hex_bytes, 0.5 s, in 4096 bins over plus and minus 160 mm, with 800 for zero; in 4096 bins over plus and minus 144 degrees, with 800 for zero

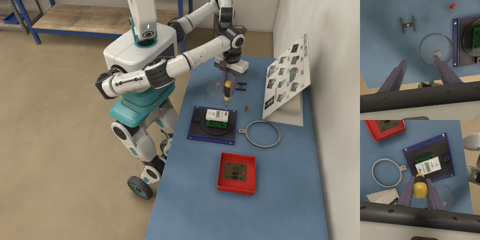R 169 823 892, 0 100 0, -77 0 63, 29. L 176 876 1161, 0 100 0, -20 0 -98, 73. Base. Camera 1057, -4 75 67, 100 5 0

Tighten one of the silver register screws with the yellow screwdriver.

80280C8017FE801B7BFFF8008008008008008006D3800800800
